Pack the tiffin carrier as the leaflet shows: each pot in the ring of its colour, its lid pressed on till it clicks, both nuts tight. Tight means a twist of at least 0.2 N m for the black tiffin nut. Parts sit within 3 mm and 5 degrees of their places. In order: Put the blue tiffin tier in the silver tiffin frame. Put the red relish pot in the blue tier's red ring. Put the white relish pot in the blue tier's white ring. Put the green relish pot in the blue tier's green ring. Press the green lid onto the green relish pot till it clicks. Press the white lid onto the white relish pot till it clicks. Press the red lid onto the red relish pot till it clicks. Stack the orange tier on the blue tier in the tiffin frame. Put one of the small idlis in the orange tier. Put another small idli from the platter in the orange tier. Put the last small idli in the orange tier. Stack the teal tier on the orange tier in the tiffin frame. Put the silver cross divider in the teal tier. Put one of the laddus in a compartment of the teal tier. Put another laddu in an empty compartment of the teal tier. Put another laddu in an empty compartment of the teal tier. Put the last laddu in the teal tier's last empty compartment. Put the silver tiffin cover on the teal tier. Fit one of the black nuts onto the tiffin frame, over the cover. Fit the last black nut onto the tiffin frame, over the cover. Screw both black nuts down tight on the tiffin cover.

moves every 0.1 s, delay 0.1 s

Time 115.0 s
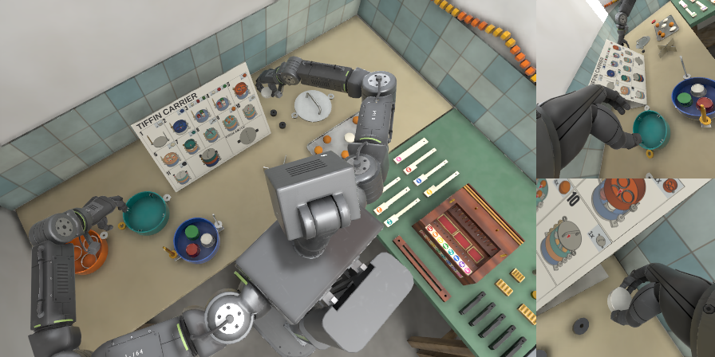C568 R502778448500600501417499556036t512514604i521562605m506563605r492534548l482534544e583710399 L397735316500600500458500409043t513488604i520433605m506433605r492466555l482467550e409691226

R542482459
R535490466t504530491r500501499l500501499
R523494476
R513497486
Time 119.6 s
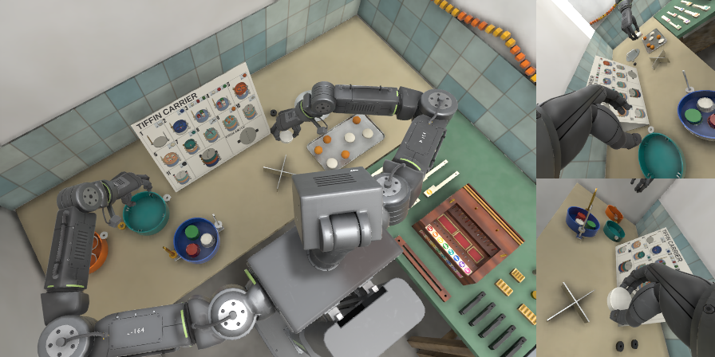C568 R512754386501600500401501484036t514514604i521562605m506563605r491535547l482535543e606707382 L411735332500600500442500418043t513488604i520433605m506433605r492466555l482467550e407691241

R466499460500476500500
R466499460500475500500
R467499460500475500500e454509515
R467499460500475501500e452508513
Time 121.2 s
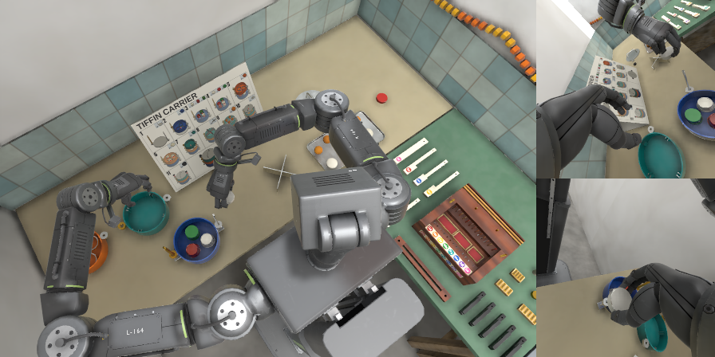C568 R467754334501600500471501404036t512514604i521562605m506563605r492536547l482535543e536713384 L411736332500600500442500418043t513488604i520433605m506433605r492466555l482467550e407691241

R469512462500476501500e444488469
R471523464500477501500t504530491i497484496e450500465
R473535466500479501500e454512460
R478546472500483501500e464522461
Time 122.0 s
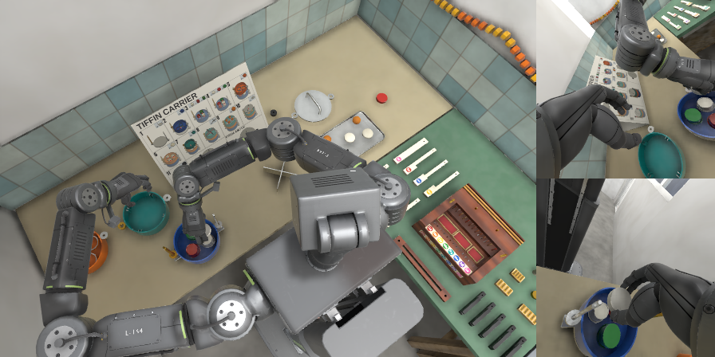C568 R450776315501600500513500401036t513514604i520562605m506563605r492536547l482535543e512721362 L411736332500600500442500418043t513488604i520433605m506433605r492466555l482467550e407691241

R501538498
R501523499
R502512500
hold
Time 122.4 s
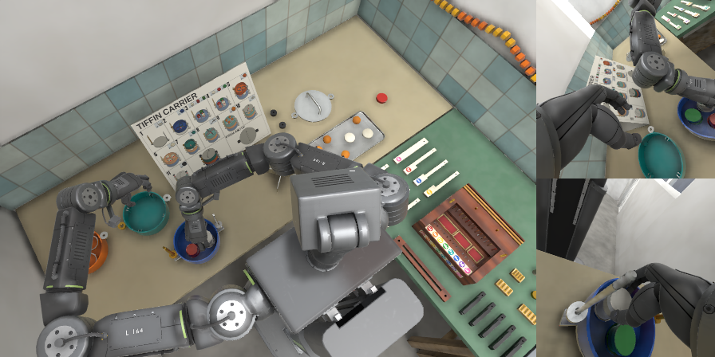C568 R449788315501600500514500401036t513514604i520562605m506563605r492536547l482535543e511727358 L411736332500600500442500418043t513488604i520433605m506433605r492466555l482467550e407691241

hold
hold
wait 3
R503499501
hold
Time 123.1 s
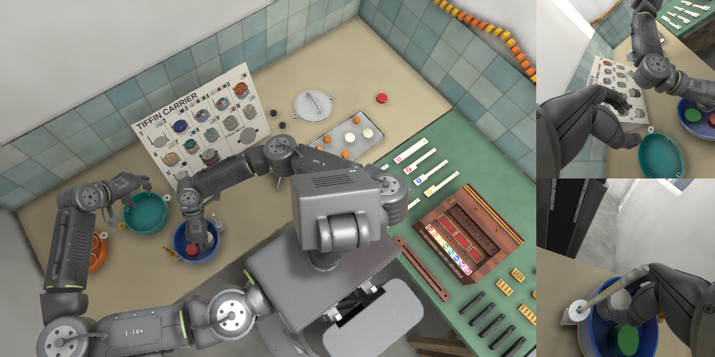C568 R449789315500600500514500401036t513514604i520562605m506563605r492536547l482535543e512727358 L411736332500600500442500418043t513488604i520433605m506433605r492466555l482467550e407691241

hold
hold
hold
R501502499
R501504499t501530491
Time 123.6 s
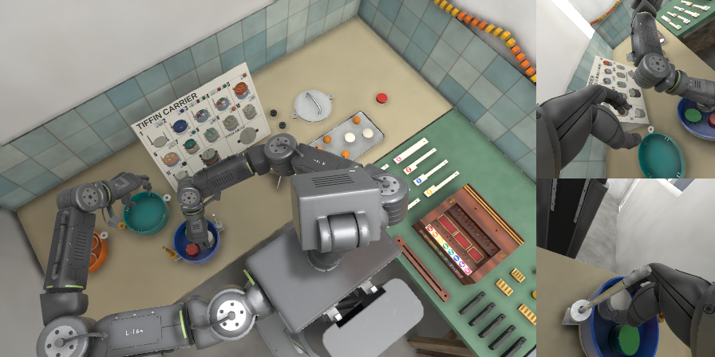C568 R450789315500600500514500401036t513514604i520562605m506563605r492536547l482535543e512727359 L411736332500600500442500418043t513488604i520433605m506433605r492466555l482467550e407691241

R501506500
R501507500500500501500
R501507500
R501507500
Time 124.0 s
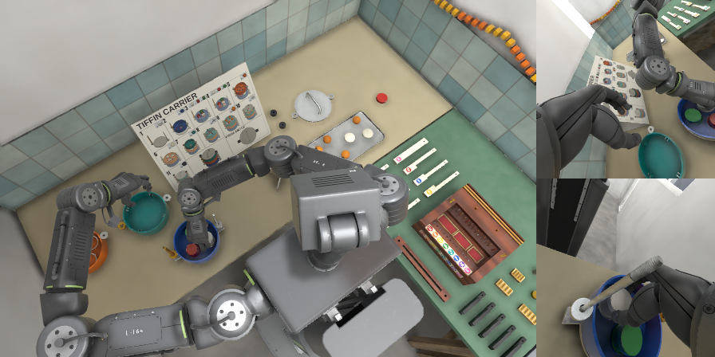C568 R450792315500600500514500401036t512514604i520562605m506563605r492536547l482535543e512728358 L411736332500600500442500418043t513488604i520433605m506433605r492466555l482467550e407691241

R501507500
R501507500
R501507499
R502507499
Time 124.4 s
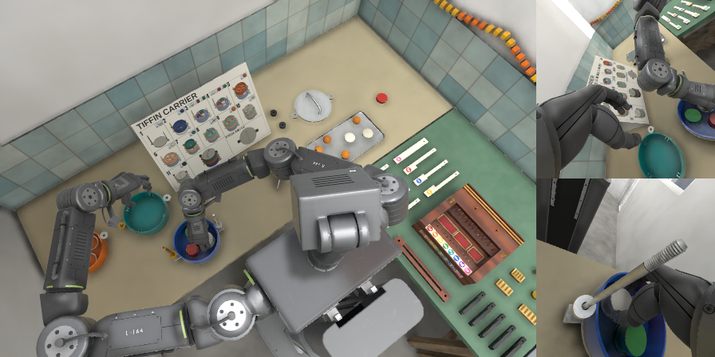C568 R449794315500600500514500401036t512514604i520562605m506563605r492536547l482535543e512730356 L411736332500600500442500418043t513488604i520433605m506433605r492466555l482467550e407691241

R502507500
R502508500
hold
Rt504530491
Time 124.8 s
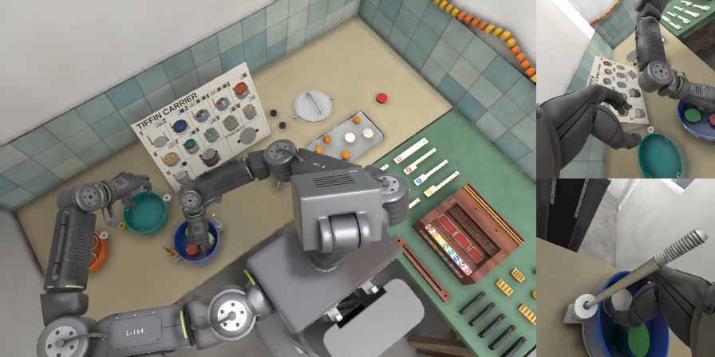C568 R449795315499600500514500401036t512514604i520562605m505562605r492536547l482535543e512730356 L411735332500600500442500418043t513488604i520433605m506433605r492466555l482467550e407691242

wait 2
Rt502516497i499492499m500493498
Rt499500500i500499500m500500501
Rt500499500i500501500m500501500
Rt500499500i500502500m500501500
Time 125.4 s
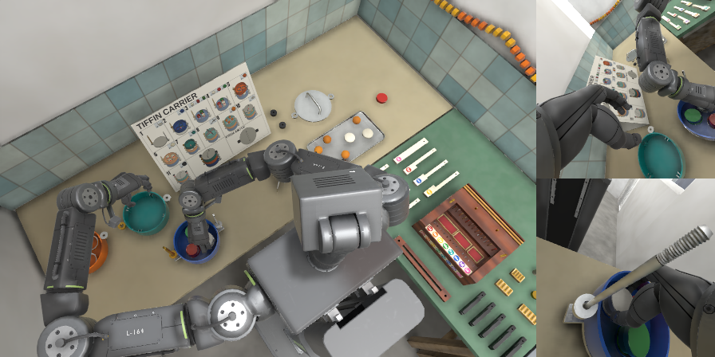C568 R449796315499600500514500401039t512512604i520563605m505563605r492536547l482535543e512731355 L411736332500600500442500418043t513488604i520433605m506433605r492466555l482467550e407691242

Rt500499500i500502500m500502500
R502500500t500498500i500502500m500502500
Rt500495500i500506500m500507500r500500501l500499503
Rt501497500i500505500m500505500r500498505
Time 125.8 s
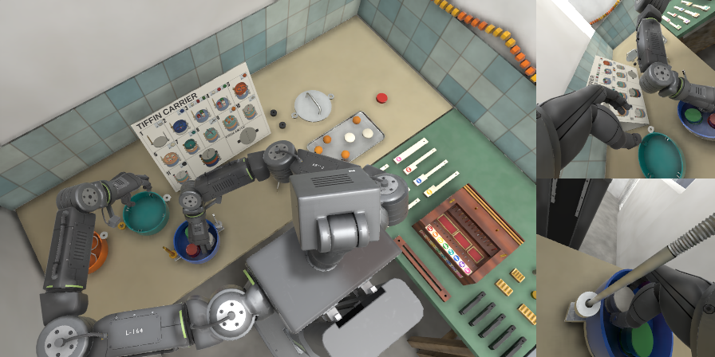C568 R449797315499600500514500401043t512510604i520565605m505566605r492536547l482535543e512731355 L411736332500600500442500418043t513488604i520433605m506433605r492466555l482467550e407691241

Rr500499504l501498505
Rt501500500l500500503
R501496499t500501500r500500502l500500502
R501491499l500500501
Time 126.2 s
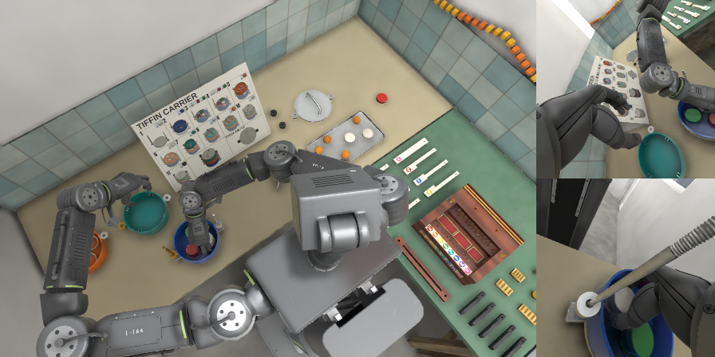C568 R449797315499600500514500401050t513508604i520570605m506570605r492535551l482534548e512731355 L411736332500600500442500418043t513488604i520433605m506433605r492466555l482467550e407691241

R501480500r500500502l500500501
R502468500r500500502l500500501e499483512
R502454500e499476516
R502442500e499470518
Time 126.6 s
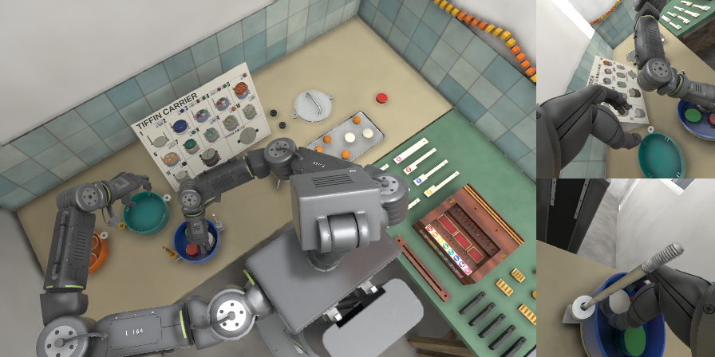C568 R449790315499600500514500401049t512508604i520570605m506570605r492534554l481534549e512726359 L411736332500600500442500418043t513488604i520433605m506433605r492466555l482467550e407691241

R503434501r500499501l501500501e500467519
R505430503500502500500e502460521
R511430507500504499500e508455525
R517432512500508499500l500499500
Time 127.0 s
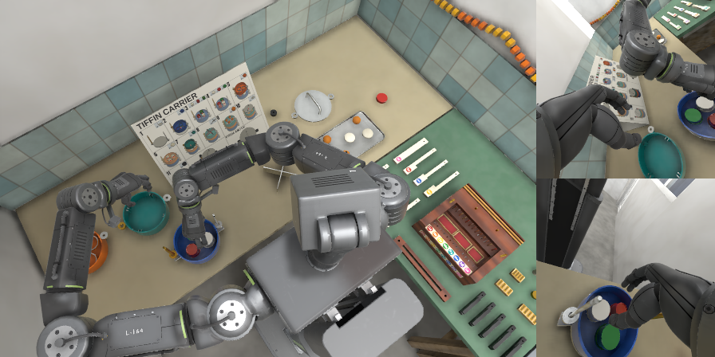C568 R450769316499600500513501401049t512508604i520570605m505570605r492534555l482533550e513714367 L411736332500600500442500418043t513488604i520433605m506433605r492466555l482467550e407691241

R525438519499512499500
R534447527499517500500
R540459534499521500500
R545472538499523499500
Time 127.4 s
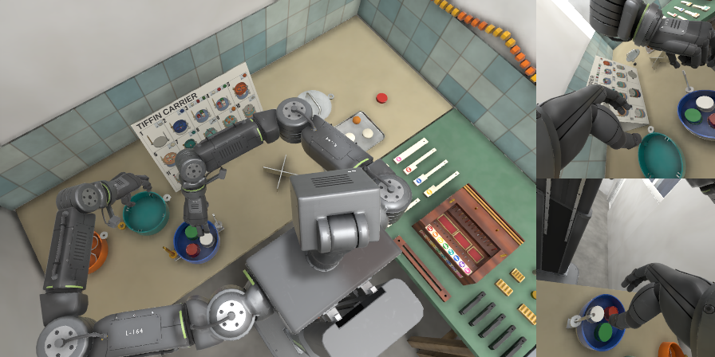C568 R458750322499600500499500400049t512508604i520570605m505570605r492533555l482533550e525703379 L411736332500600500442500418043t513488604i520433605m506433605r492466555l482467550e407691241

R546483539499524499500
R547492540500524499500
R547497540500524499500e570493524
R547499540500525499500
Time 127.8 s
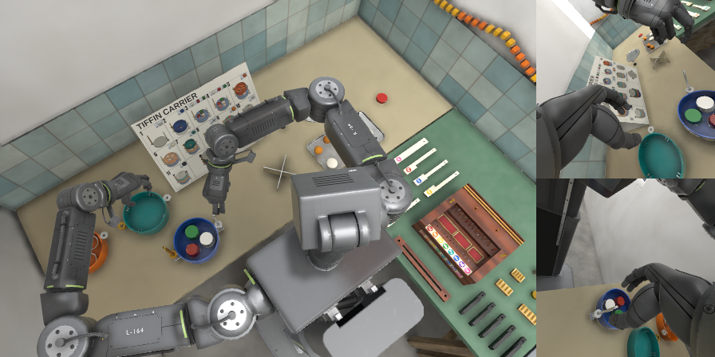C568 R472744335499600501472500404049t512508604i520570605m505570605r492533555l482533550e547701390 L411736332500600500442500418043t513488604i520433605m506433605r492466555l482467550e407691241

R547500540499525500500
R547500540499525500500
R547500540500524500500
R547500540500524499500e571496495
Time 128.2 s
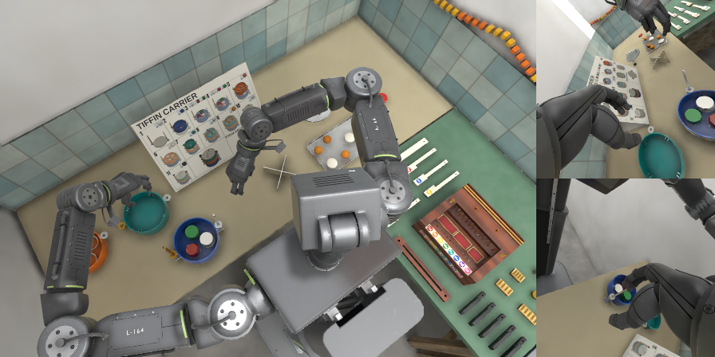C568 R487744348499600500446499416049t512508604i520570605m505570605r492533555l482533550e571700393 L411736332500600500442500418043t513488604i520433605m506433605r492466555l482467550e407691241

R547500539500524499500e570494490
R547500539500524499500
R546500539500525499500
R546500539500525499500
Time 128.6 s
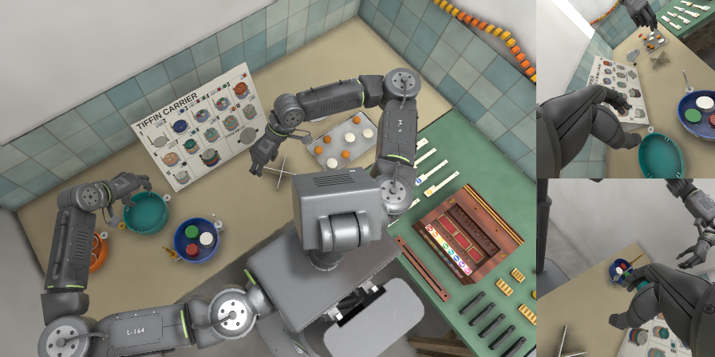C568 R502744361499600500425499433049t512508604i520570605m505570605r492533555l482533550e594698389 L411736332500600500442500418043t513488604i520433605m506433605r492466555l482467550e407692241

R546500540500524500500
R546500540500524500500
R546500539500524500500
R546500539500525499500
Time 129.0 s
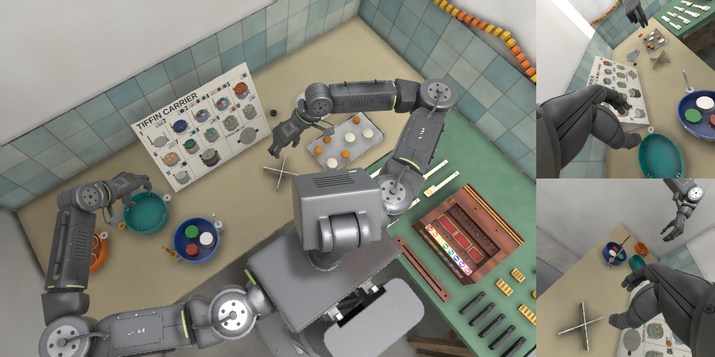C568 R517744375499600500410499457049t512508604i520570605m505570605r492533555l482533550e613699379 L411735332500600500442500418043t513488604i520433605m506433605r492466555l482467550e407692241

R546499539500525499500
R546499539500524499500
R546500539500524499500
R546500539500524499500
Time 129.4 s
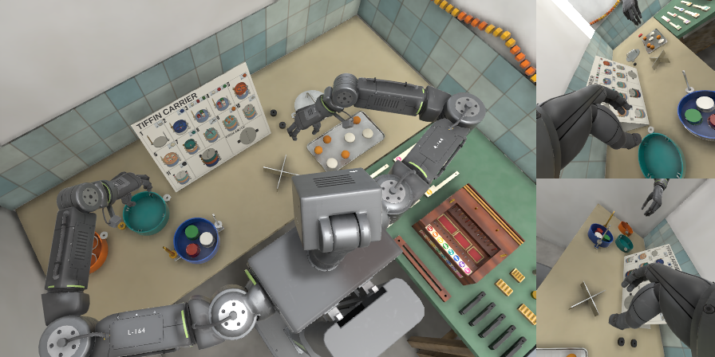C568 R531744388499600500401499483049t512508604i520570605m505570605r492533555l482533550e625698368 L411735332500600500442500418043t513488604i520433605m506433605r492466555l482467550e407692241

R546499540501525500500
R546499539501525500500
R546499539501524500500
R546500539500524499500
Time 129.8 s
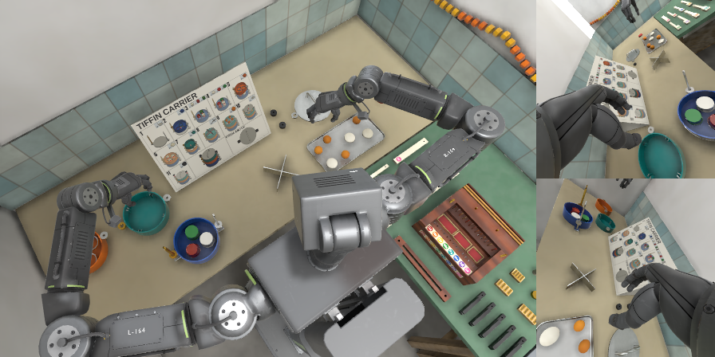C568 R546744401499600500401499511049t512508604i520570605m505570605r492533555l482533550e632697359 L412735332500600500442500418043t513488604i520433605m506433605r492466555l482467550e407692242

R546500539500524499500
R546499539500525499500
R546499539501525500500
R546499539501525500500
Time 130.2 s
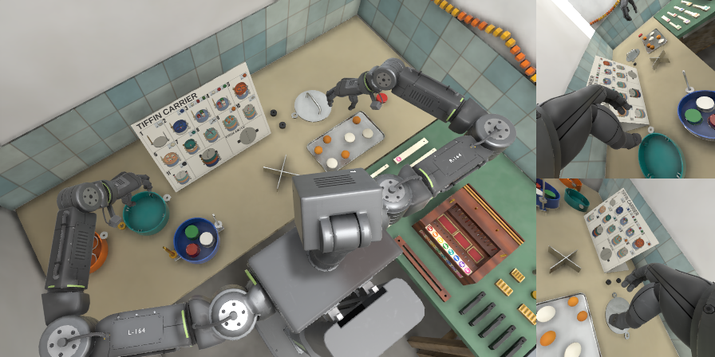C568 R561744414500600500407500538049t512508604i520570605m505570605r492533555l482533550e635696354 L412735332500600500442500418043t513488604i520433605m506433605r492466555l482467550e407692242

R545499539501524500500
R545499539500524500500
R545499539500525499500
R545499539500525499500
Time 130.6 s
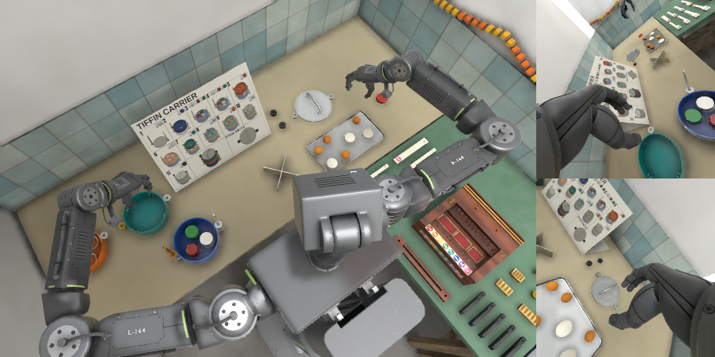C568 R576744427499600500421500562049t512508604i520570605m505570605r492533555l482533550e636695353 L412735332500600500442500418043t513488604i520433605m506433605r492466555l482467550e407692242

R545499539501525499500
R545500539501524500500
R545502539501524500500
R544506539501524499500
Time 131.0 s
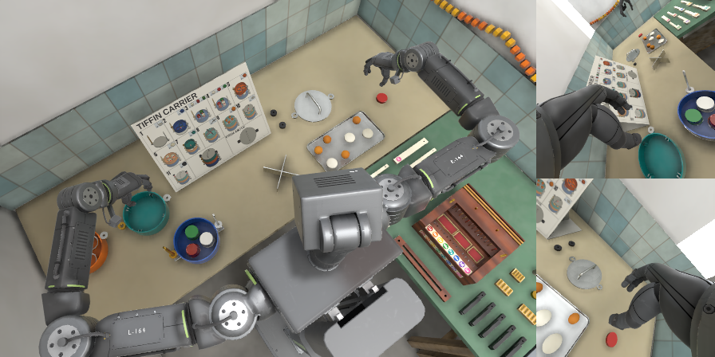C568 R591744441499600499441500581049t512508604i520570605m505570605r492533555l482533550e635695355 L412735332500600500442500418043t513488604i520433605m506433605r492466555l482467550e407692242

R543514538501524499500
R541524536501523499500
R536536532501520499500
R530545526501517499500
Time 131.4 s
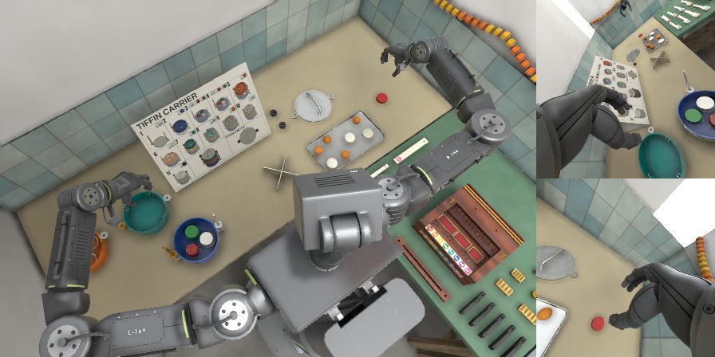C568 R605749453499600499465500594049t512508604i520570605m505570605r492533555l482533550e631697361 L412735332500600500442500418043t513488604i520433605m506433605r492466555l482467550e407692242

R522553520501513499500e482509522
R515557513501509499500e482511522
R508559508501505499500e481513522
R504560504e479516522
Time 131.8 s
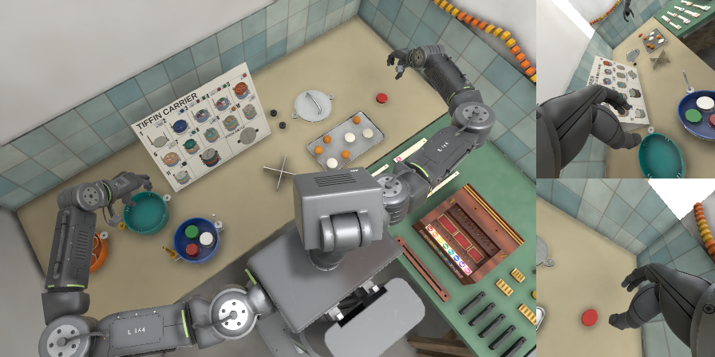C568 R613766460499600500478500598049t512508604i520570605m505570605r492533555l482533550e625700368 L412735332500600500442500418043t513488604i520433605m506433605r492466555l482467550e407691242

R501550501
R500531500501501499500
hold
hold
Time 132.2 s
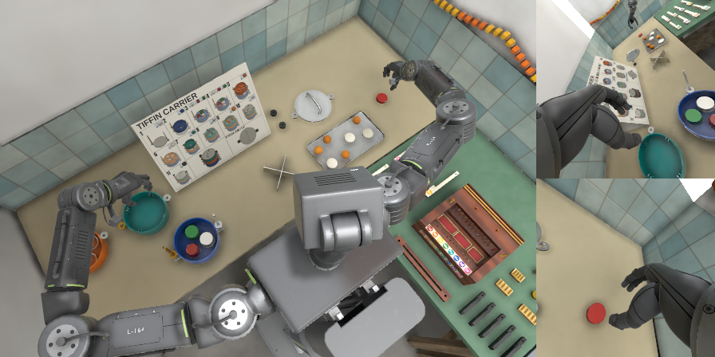C568 R613781461500600500480500598049t512508604i520570605m505570605r492533555l482533550e621704372 L412735332500600500442500418043t513488604i520433605m506433605r492466555l482467550e407691241

hold
hold
hold
hold
R499499499
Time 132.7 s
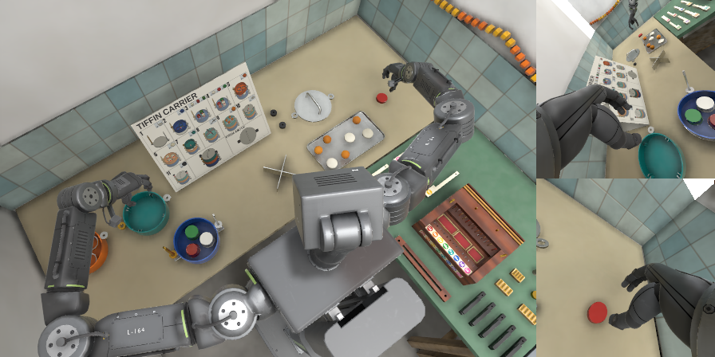C568 R613782461500600500480500598049t512508604i520570605m505570605r492533555l482533550e621704372 L412735332500600500442500418043t513488604i520433605m506433605r492466555l482467550e407691241

R498499498
hold
hold
hold
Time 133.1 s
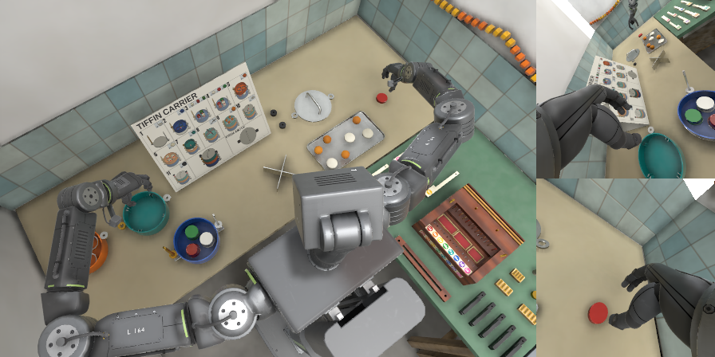C568 R613782461500600500480500598049t512508604i520570605m505570605r492533555l482533550e621704372 L412735332500600500442500418043t513488604i520433605m506433605r492466555l482467550e407691241

R499517499
R499534499
R500542499
R500536499500500500500
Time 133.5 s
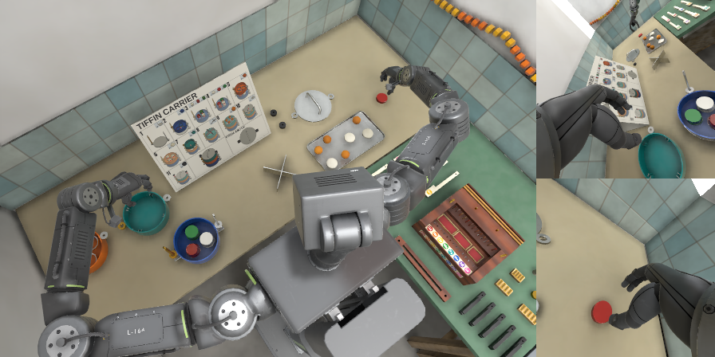C568 R612790461500600500480500598049t512508604i520570605m505570605r492533555l482533550e617709374 L412735332500600500442500418043t513488604i520433605m506433605r492466555l482467550e407691241

R501523499
hold
hold
hold
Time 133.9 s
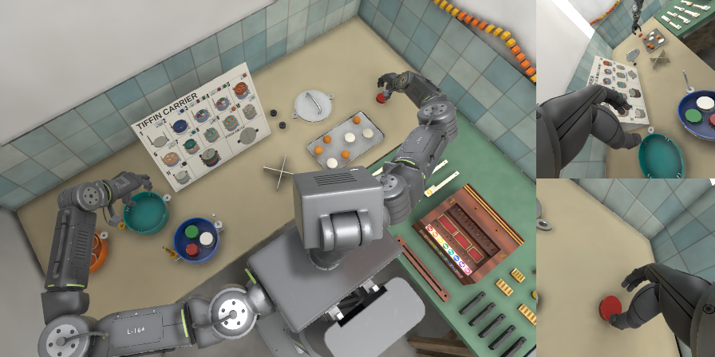C568 R613796461500600500480500598049t512508604i520570605m505570605r492533555l482533550e615713375 L412735332500600500442500418043t513488604i520433605m506433605r492466555l482467550e407691241

hold
hold
R500504498t500497500i500504500m500503500
R501509497
R502514496t500497500
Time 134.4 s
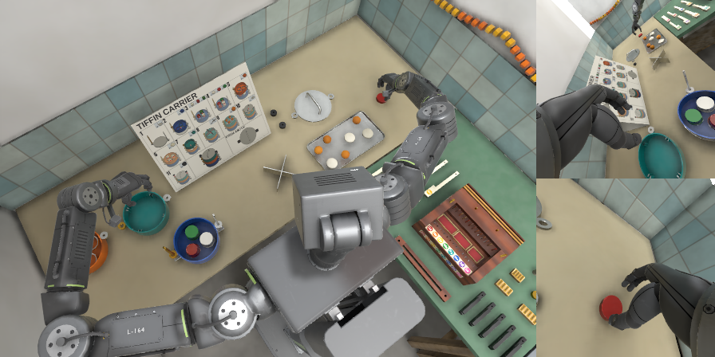C568 R613797461500600500480500598054t512507604i520573605m506572605r492533555l482533550e614714375 L412735332500600500442500418043t513488604i520433605m506433605r492466555l482467550e407691241

R502517497
R502516498
R501514498500501500500
R501509498
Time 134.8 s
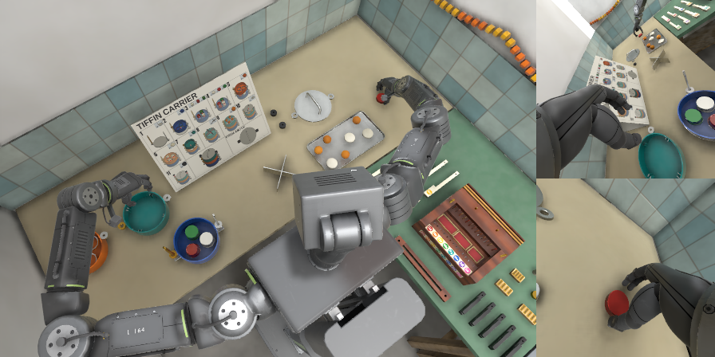C568 R613803460500600500480500598056t512505604i520574605m506573605r492533555l482533550e612719376 L412735332500600500442500418043t513488604i520433605m506433605r492466555l482467550e407691241

hold
R500501499
hold
hold
hold
